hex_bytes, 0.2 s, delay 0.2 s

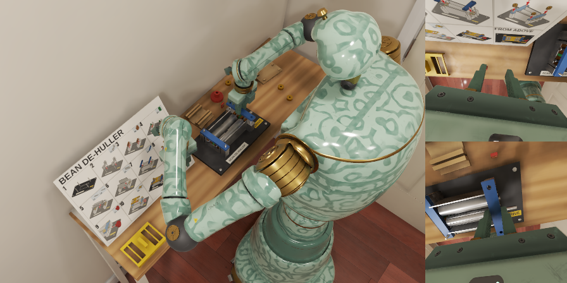R 109 1190 934, 0 100 1, 65 0 76, 21. L -101 1149 661, 0 100 0, 77 0 63, 40. Base. Camera 1286, 0 83 55, 100 0 0

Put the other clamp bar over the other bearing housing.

7FB805864800800800D9C800800800800800800A27800800800
